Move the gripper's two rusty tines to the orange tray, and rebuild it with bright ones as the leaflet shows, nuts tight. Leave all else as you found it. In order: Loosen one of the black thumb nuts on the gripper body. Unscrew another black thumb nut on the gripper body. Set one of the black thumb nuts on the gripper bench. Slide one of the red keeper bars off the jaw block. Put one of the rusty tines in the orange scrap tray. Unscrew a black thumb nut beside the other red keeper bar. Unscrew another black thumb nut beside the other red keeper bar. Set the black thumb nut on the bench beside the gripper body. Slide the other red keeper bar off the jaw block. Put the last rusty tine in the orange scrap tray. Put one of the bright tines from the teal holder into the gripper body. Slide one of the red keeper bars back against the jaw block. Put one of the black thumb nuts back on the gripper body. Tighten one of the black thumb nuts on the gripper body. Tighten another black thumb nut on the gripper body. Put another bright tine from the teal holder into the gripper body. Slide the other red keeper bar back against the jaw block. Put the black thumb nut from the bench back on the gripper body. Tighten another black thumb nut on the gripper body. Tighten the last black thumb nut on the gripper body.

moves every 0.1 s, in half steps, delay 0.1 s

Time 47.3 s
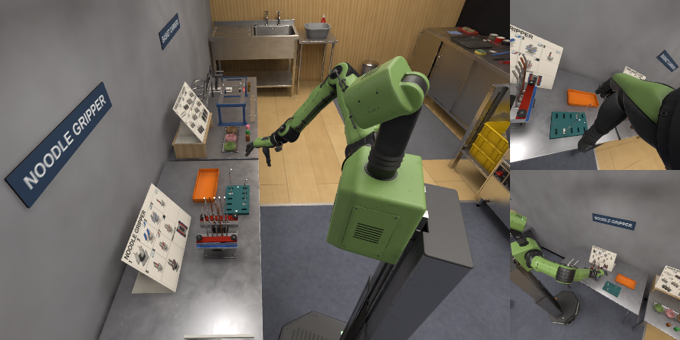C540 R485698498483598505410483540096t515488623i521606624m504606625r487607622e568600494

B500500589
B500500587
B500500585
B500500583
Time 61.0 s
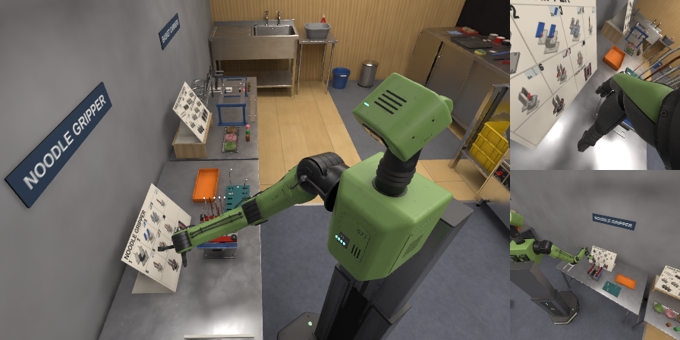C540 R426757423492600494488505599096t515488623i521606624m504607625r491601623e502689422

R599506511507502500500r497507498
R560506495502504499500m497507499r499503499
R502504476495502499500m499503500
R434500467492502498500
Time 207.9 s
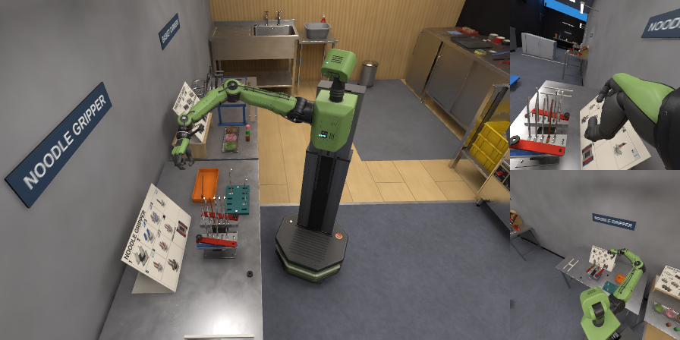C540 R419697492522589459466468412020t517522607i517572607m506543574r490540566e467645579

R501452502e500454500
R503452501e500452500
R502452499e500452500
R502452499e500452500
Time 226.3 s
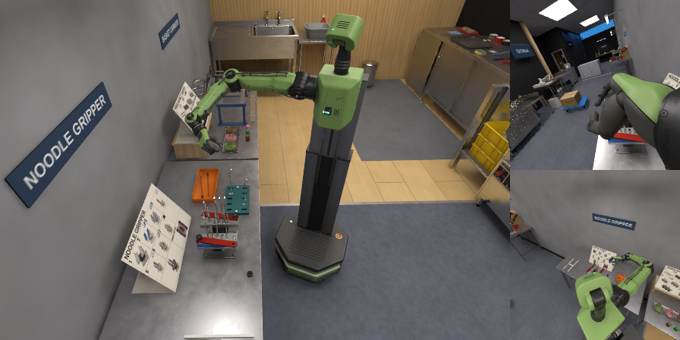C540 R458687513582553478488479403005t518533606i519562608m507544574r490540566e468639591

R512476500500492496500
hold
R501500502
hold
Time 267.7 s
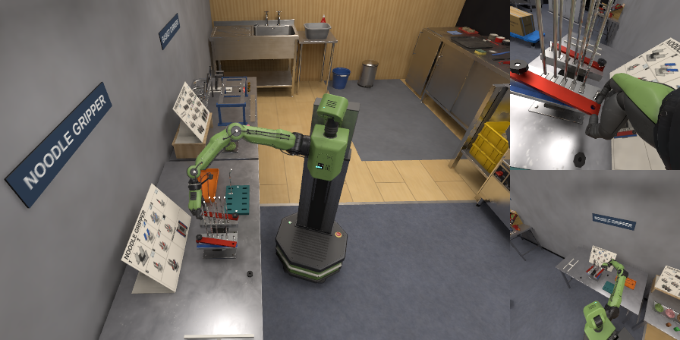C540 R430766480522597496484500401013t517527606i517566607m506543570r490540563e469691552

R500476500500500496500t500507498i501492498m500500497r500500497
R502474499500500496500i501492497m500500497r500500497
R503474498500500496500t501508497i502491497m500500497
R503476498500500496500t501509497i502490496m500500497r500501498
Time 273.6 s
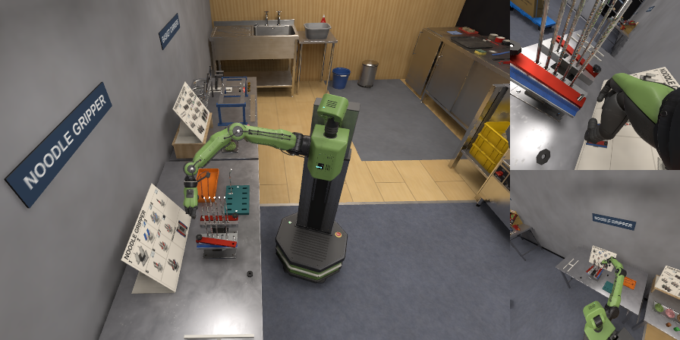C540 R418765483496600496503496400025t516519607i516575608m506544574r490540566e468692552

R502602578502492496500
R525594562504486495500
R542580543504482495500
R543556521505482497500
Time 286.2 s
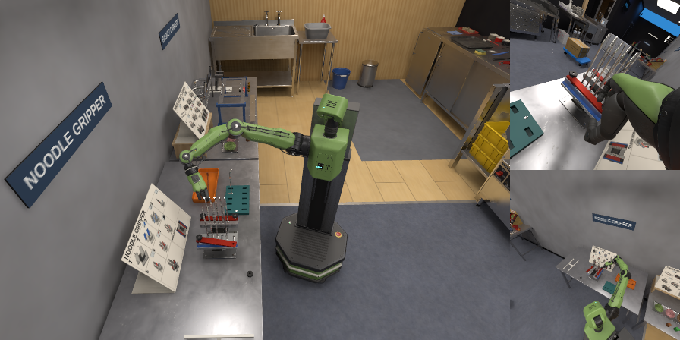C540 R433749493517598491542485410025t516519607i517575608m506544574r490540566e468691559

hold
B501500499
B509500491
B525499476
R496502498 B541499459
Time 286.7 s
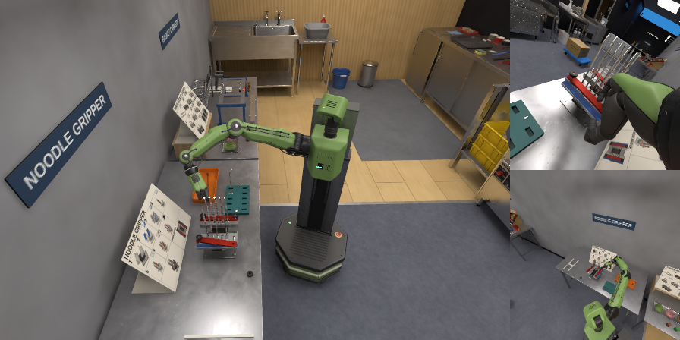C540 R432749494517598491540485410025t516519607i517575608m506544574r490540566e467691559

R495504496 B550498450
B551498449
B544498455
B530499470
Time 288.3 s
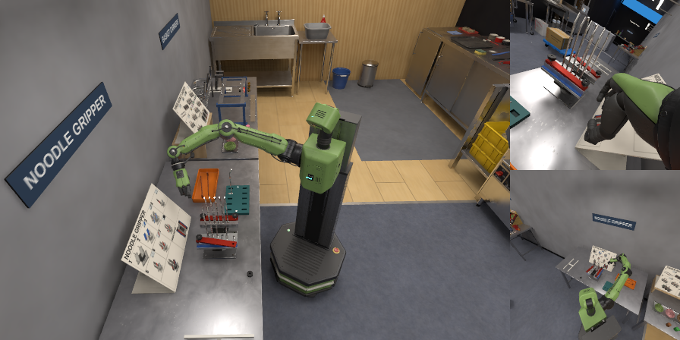C540 R412749500515598488524485404039t517512617i516586620m505545592r489538578e458691558

Rt501477507i504516505m499558533r499558546
Rt499485500i503508500m500541513r500555524
Rt498494499i502503499m500523501r498534505
Rr499518498
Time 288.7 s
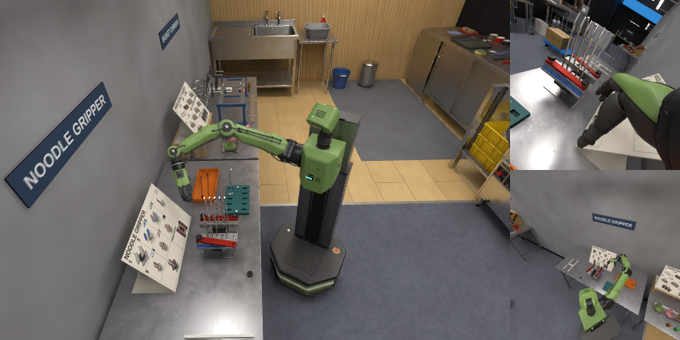C540 R412749500515598488524485404096t517489623i520604625m504599625r489595624e458691558

Rr499509498
R501500497501498502500
R501504486513488511500
R499510468526474520500
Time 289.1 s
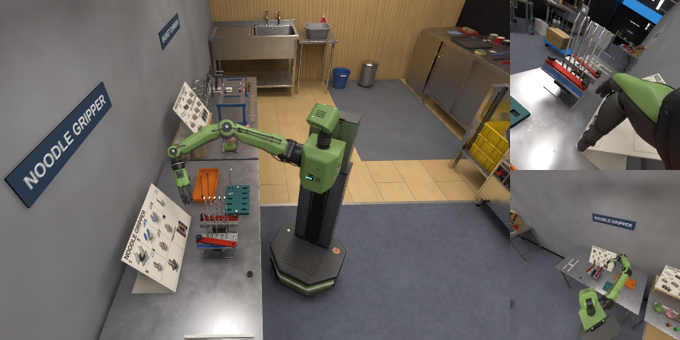C540 R412749500513599492527488405096t515488623i521606624m504606625r488606622e458690556

R502516448534462526500
R504520440536458525500
R505520446528464520500
R504516460517474513500
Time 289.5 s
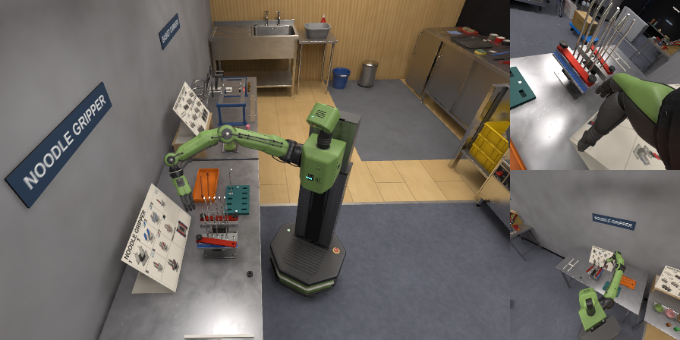C540 R412753489496599516551516416096t515488623i521606624m504606625r488607622e460687533

R502508480509486507500
hold
R500500500
hold
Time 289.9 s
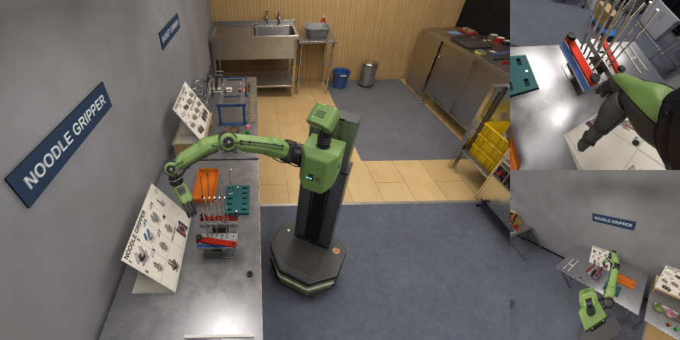C540 R412754487491598520556521420096t515488623i521606624m504606625r488607622e460688528

hold
R511496479505498501500
R527496468509496499500
R548504495495496487500
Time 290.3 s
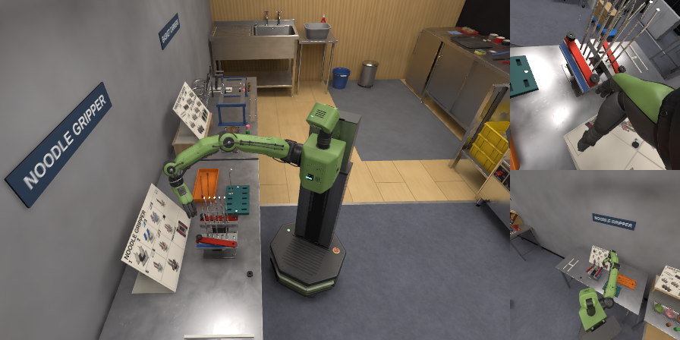C540 R415754483492597523558523422096t515488623i521606624m504606625r488607622e462687525

R562518538473498474500
R572526571458498464500
R574528574460494463500i506508499
R541514545483490480500i503504499m504506500
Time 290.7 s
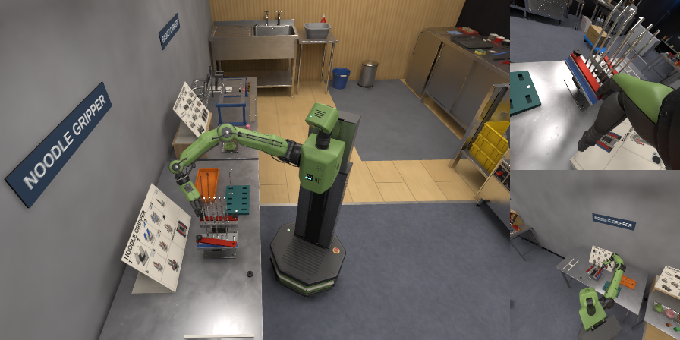C540 R428759495513599497559490420096t515488623i520607624m503606625r487605622e459687549

R486494511511492503500i501500500m502503500r501503499
R441482472529500522500m501500500
R426478442535506535500
R448478431531504533500
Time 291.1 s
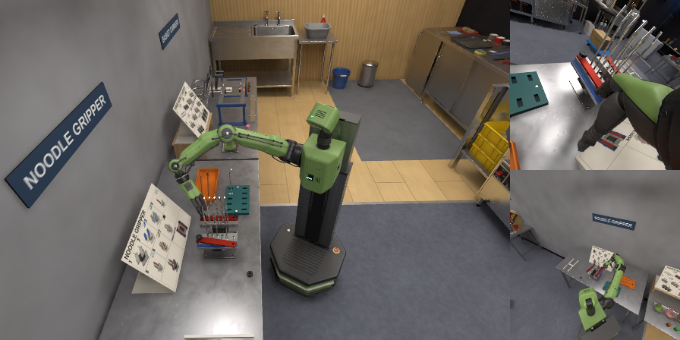C540 R416755489497599516558515420096t515488623i521603625m504606625r487607621e460686536

R485484439523500519500
R524502486499498498500r500499500
R552516537475498478500
R570526570459498466500
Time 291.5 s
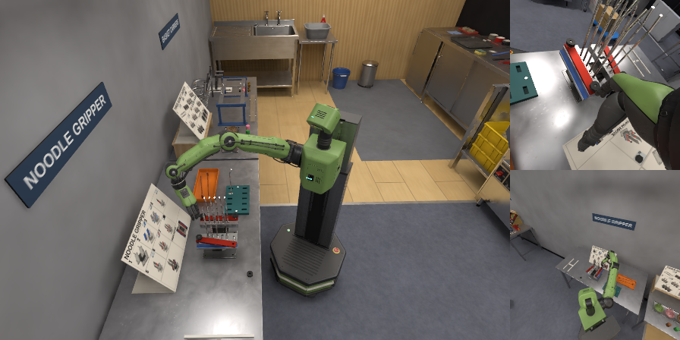C540 R420756488501599511558508419096t515488623i520600626m499603626r487606622e461685533

R571526569458496464500i503510497
R538516545482492481500i501505498m504508499r501501500
R486496511508494502500i500503499m502503499r502504499
R441482472529500522500m500501500r500501500
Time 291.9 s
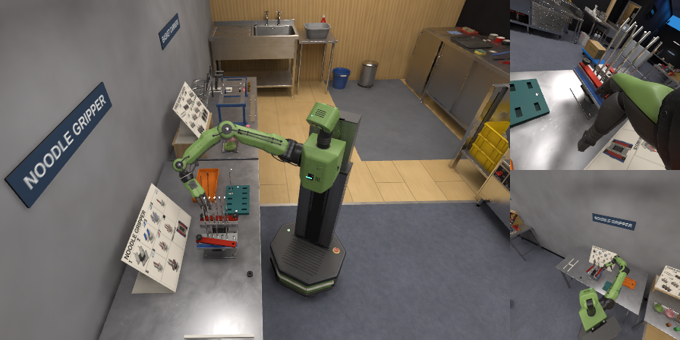C540 R426758495511599501560494421096t515488623i521604625m504607625r487607622e459688548

R426478442535506535500
R448478428531504533500i500501500
R485484439523500519500
R524500486501498497500
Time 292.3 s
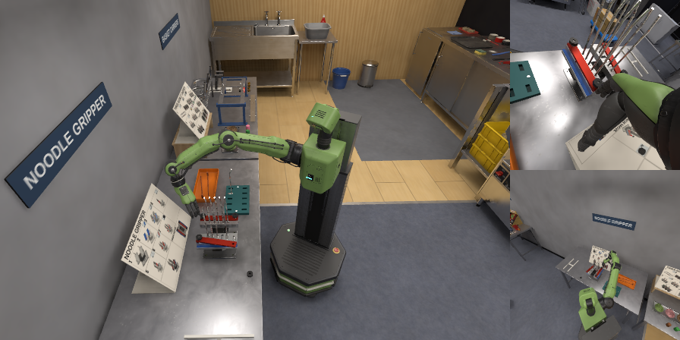C540 R415754484493597522557522421096t515488623i521606624m504607625r487607622e461687526

R550516538475498478500
R570528570459498466500
R574528570458494464500i505509498
R540516544482492481500i502503499m504507499
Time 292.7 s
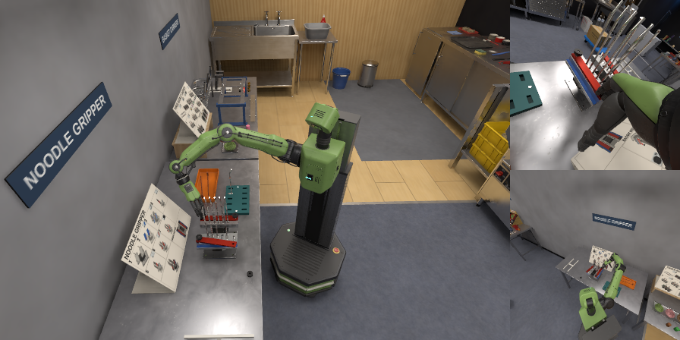C540 R426758493511599499559493419096t515488623i520606624m502604626r486605622e459687548

R486496511510494501500i501500500m502503499r502503499
R441482472529500522500m501500500r501501500
R426478442533504536500
R449478430531504533500
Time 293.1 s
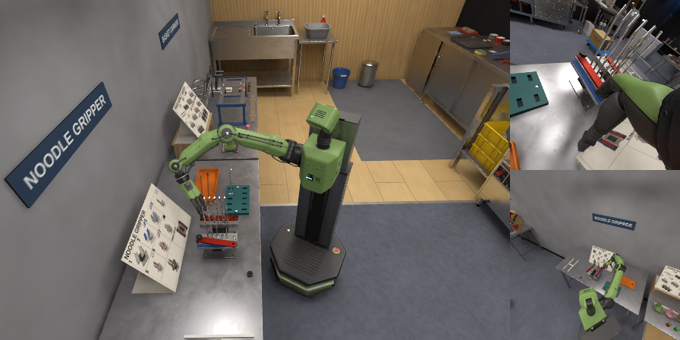C540 R416755489497599516558514420096t515488623i521604625m504606625r488607622e460686536

R485484439523500519500
R524500486501498497500
R550516538475498478500
R570528570459498466500
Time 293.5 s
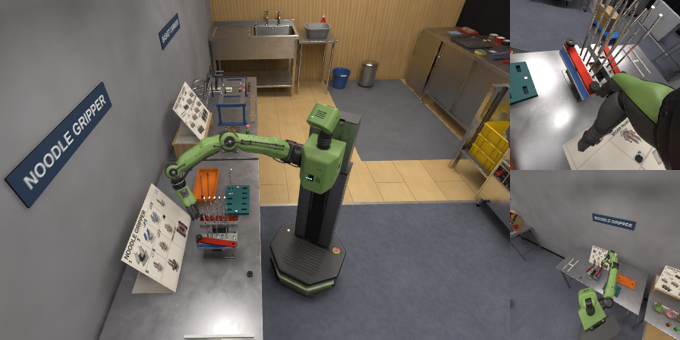C540 R420756488501599511558508419096t515488623i518600626m500603626r488607622e461685533

R574530570458494464500i505510497
R537516543482492481500i502504499m503508499
R484496512510494501500i500503499m501503499
R441482472528500523500m500501500
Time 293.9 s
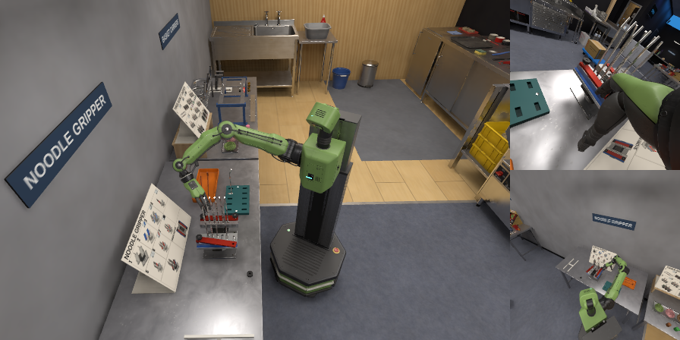C540 R424758495510599504561497421096t515488623i521606624m504607625r488607622e458688548

R428478441533506536500
R449478430531504533500
R485484439523500519500m500499500
R524502486501498497500
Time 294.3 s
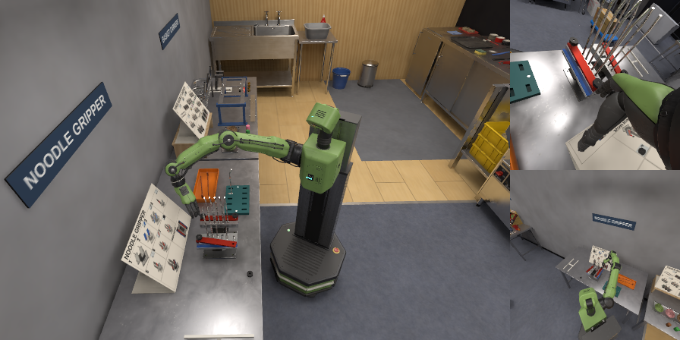C540 R415754484493597522558522421096t515488623i521606624m504607625r488607622e461687526

R552516537475498478500
R570526570458498464500i503501500
R576530573460494463500i509506499
R539514546483492480500i503503499m505507499
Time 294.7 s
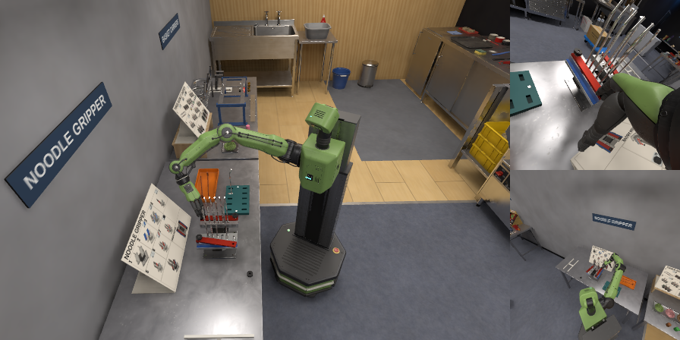C540 R428759495513599497559490420096t515488623i521605624m503605626r487606622e459687548

R487496513510492501500
R441482472528500523500m500501500
R428478441533504536500i500502499
R449478430531504533500
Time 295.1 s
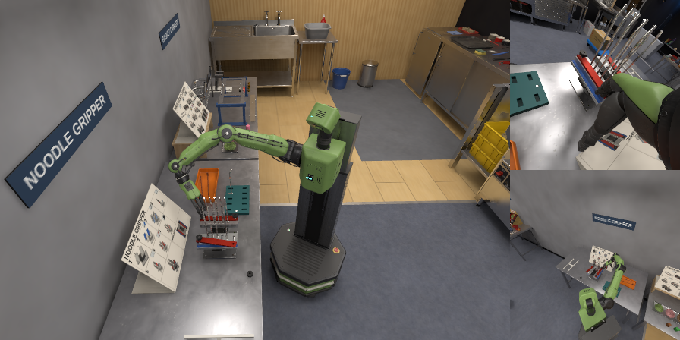C540 R416756489497599516558515420096t515488623i521603625m504607625r488607622e460687536

R485486439523500519500
R522502487499500498500
R550516538475498478500
R569524569459498466500
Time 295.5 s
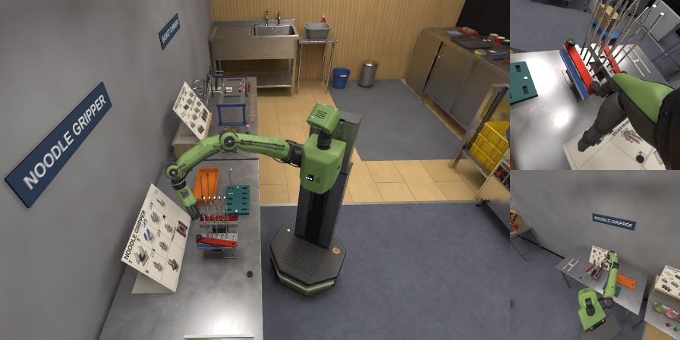C540 R419756486499599515558513420096t515488623i519598626m502606625r488607622e461685533

R569524566459496466500i502509497m502500500
R531512537486494485500m505507499
R471490498515496510500i500504499m502503500
R429478458534500531500
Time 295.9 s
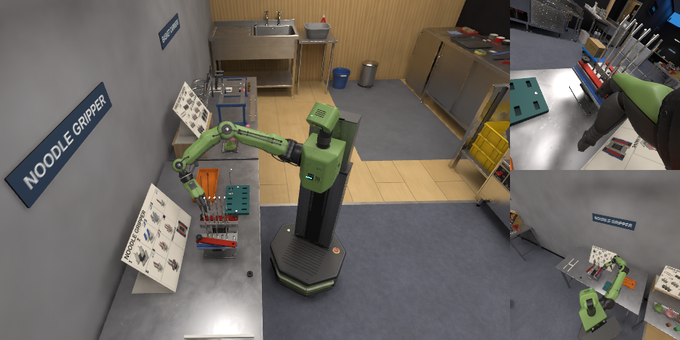C540 R424758494508600503560498420096t515488623i521603625m503607625r488607622e459687545

R421478438534504538500m501500500
R448484452521504527500
R479492480
hold
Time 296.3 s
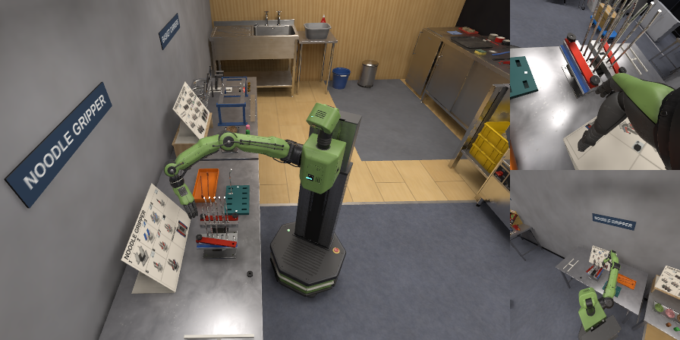C540 R413755486491598520556521420096t515488623i521606624m504607625r488607622e461687528

R497500502500500500500
hold
R501500497
R502500496
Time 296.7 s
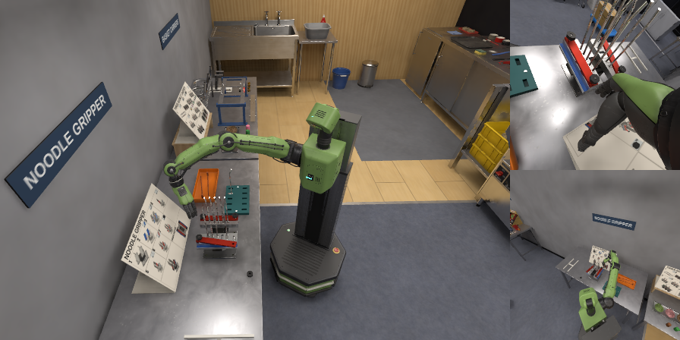C540 R412755486491598520556521420096t515488623i521606624m504607625r488607622e461688528

R509498483505498501500
R521498476509498499500
R542506501495498487500
R561516540473498474500
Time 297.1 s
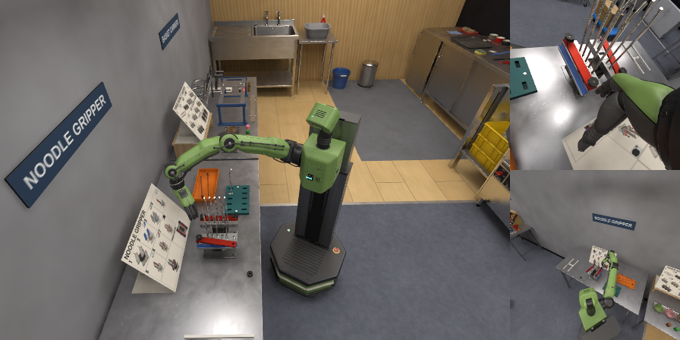C540 R418755484495598518557518420096t515488623i516602625m504607625r488607622e462686527

R572524571458498464500
R576528573460492463500i508508498
R542514547483490480500m504506500
R488496512510492501500m502503500
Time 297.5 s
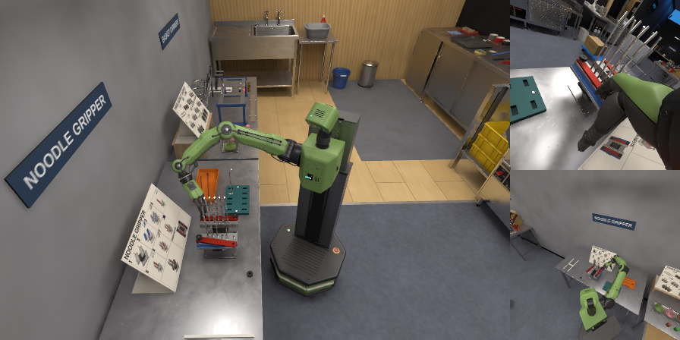C540 R428759495513599497559490420096t515488623i522606624m504606626r488606622e458688550

R441482472529500522500
R426478442535504535500i499500500m501500500
R446478429531504533500
R485484439523500519500
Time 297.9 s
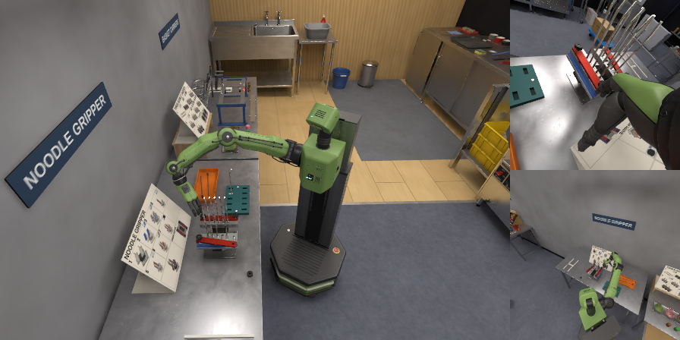C540 R415755487495598519558518420096t515488623i521606624m505607626r488607622e461687530

R524502486499498498500
R552516537475498478500
R570528570459498466500
R574528570460494463500i506509498
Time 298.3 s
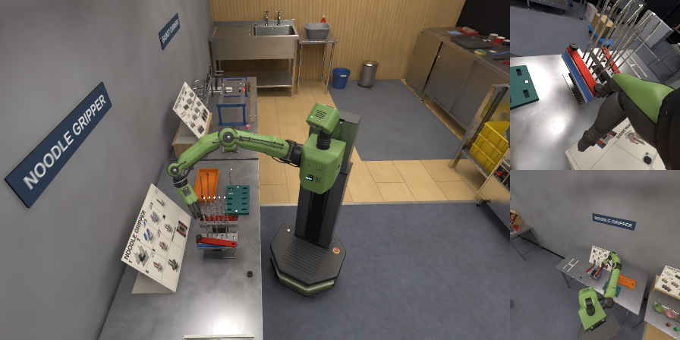C540 R424758492508600503558498419096t515488623i520605624m502601626r485604623e460685541

R540514544483492480500i503503499m505507499
R486496511510492501500i501500500r501503499
R441484472528500523500
R426478442533506536500
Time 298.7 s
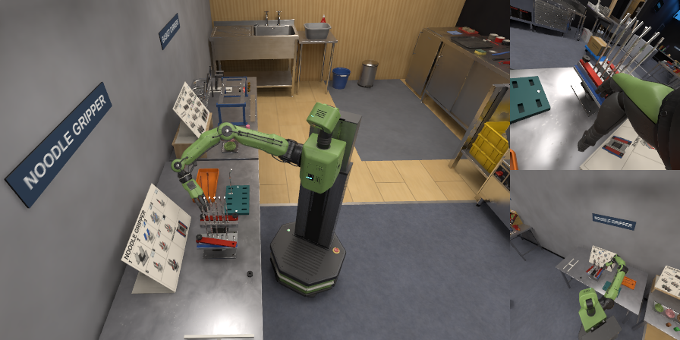C540 R420757492504599510560506420096t515488623i521606624m504607625r488607622e459687542

R449478430531504533500
R485486439523500519500
R524502486501498497500
R550516538475498478500
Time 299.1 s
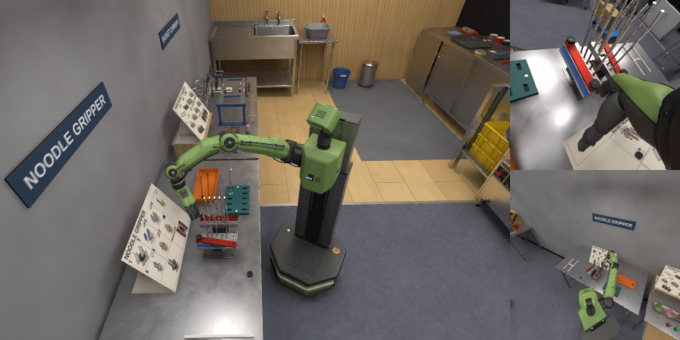C540 R418755484495598519558518420096t515488623i515601625m504607625r488607622e462686527

R570526570459498466500
R575528572458494464500i505509498
R540514544482492481500i502504499m505507499r501500500
R488496512510492501500i501501500
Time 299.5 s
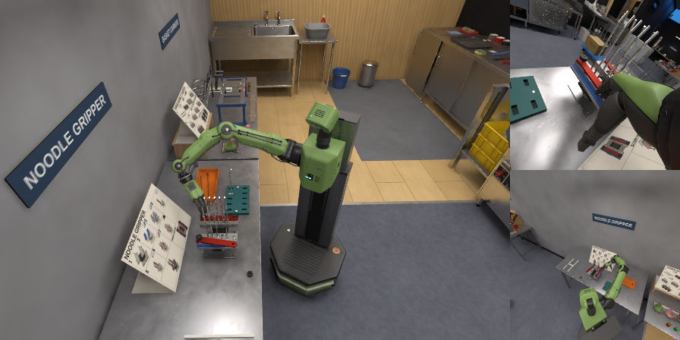C540 R427759495512599499560492420096t515488623i521607624m504607625r487607622e458688550

R441482472529500522500
R426478442533506536500
R449478430531504533500
R485486439523500519500
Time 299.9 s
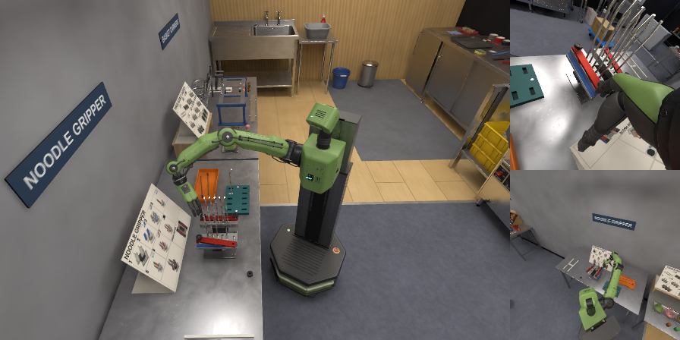C540 R415755487495598519558518420096t515488623i522606624m504607625r488607622e461687530

R524502486501498497500
R552516537475498478500
R570526570458498464500
R575528572460494463500i506508498
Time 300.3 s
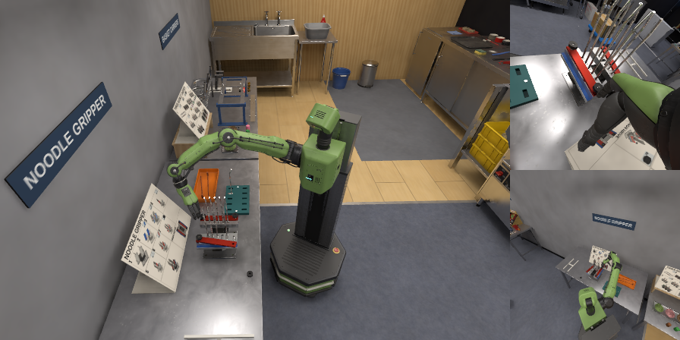C540 R422758489504600507558503418096t515488623i519603625m499601626r487606622e460685541

R532512539486492485500i502504499m504506500
R473490497515494510500i501500500m502503500
R435480464530500527500i501500500m501500500
R431482450530504531500m501499500
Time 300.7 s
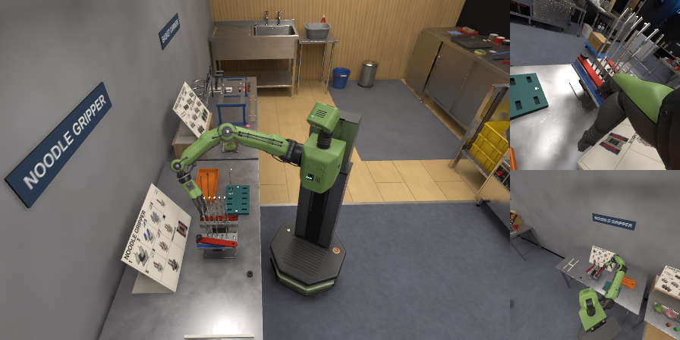C540 R420757492503600509560505420096t515488623i522606624m504607626r488607622e459687540

R449486458521504524500
R472490472512502516500
R487496487
hold
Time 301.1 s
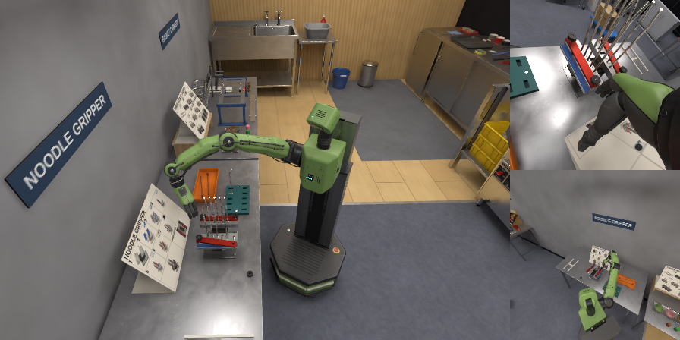C540 R413755486491598520556521420096t515488623i522606624m505606625r488607622e461688528

hold
hold
R530506519490498487500
R561514536479496473500
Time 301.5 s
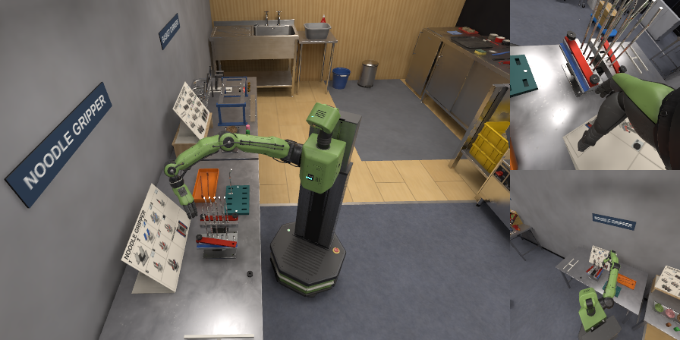C540 R416756488497599516558515420096t515488623i522606624m504606625r488607622e460687530

R567516539474496471500
R557514526476498479500
R549514515480498482500m501504499
R540512513485496486500
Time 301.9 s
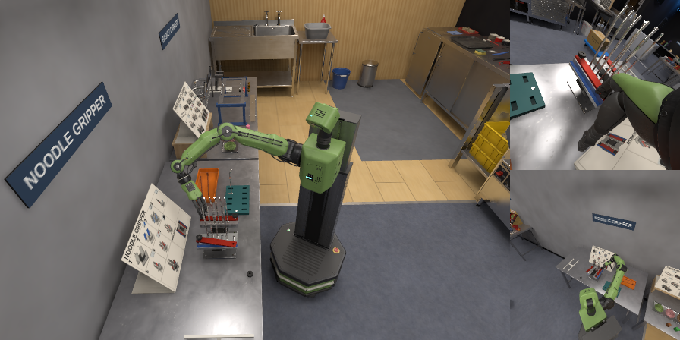C540 R427759493511599499559493420096t515488623i522606624m504606625r487599624e459687547

R507504519499494494500r501508497
R472494519513496502500r501510497
R460488491520500514500r500503499
R471488464517502518500r500499500
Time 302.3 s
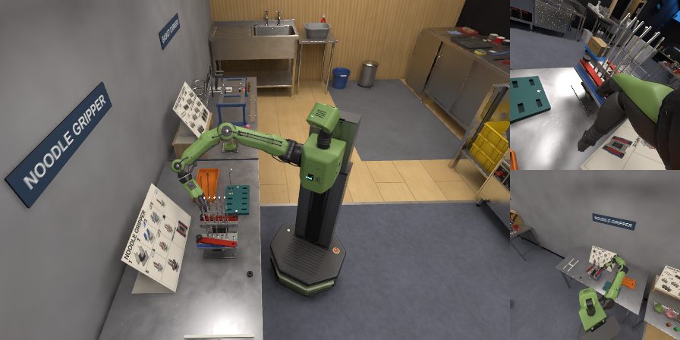C540 R424758495509599505561498420096t515488623i522606624m504607625r488609621e459688545

R502496471505502509500
R528506497489502493500
R541514515480500486500r500502500
R538514517482496485500r501506499
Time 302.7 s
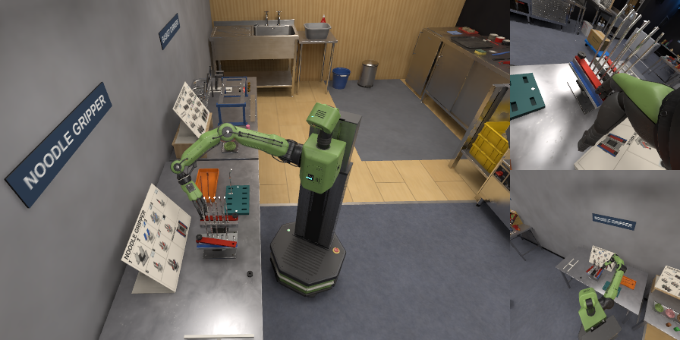C540 R426759492510600501559495419096t515488623i522606624m504606625r487600623e459687547

R507502519498496492500r501509498
R474492518513496502500r501510498
R460488491520498514500r500502499
R471490464516502519500r500499500
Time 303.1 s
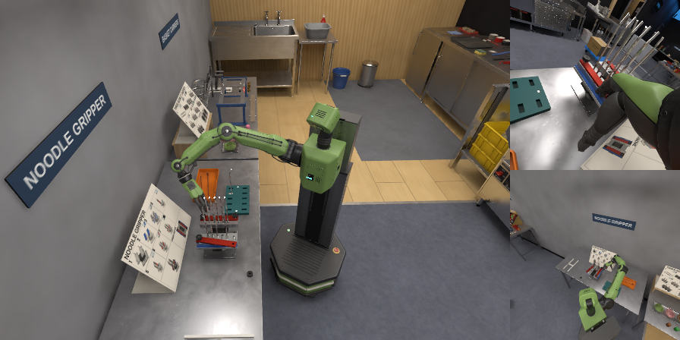C540 R424758495509599505561499421096t515488623i522606624m504607625r488609621e459688544

R503496470502504508500r500498500
R531506498489502493500
R541514515482498485500
R538514517485496486500m499504500
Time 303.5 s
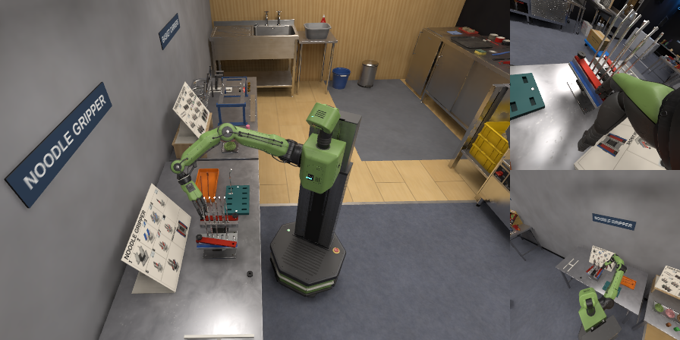C540 R427759493511599500559493420096t515488623i522606624m504606625r486600623e459687547

R508502518496496493500m500501500r502508498
R475492517511496503500r502509498
R461488493519498512500m500499500r500503499
R472490465517502518500r499499500
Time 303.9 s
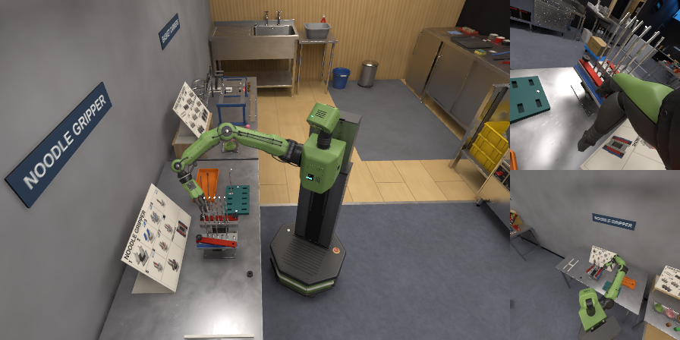C540 R423758493508599507561501420096t515488623i522606624m504607625r488609621e459688544

R503498470502502508500
R530506496487502494500
R541514515482500485500
R538514517484496484500m500505499r503506499
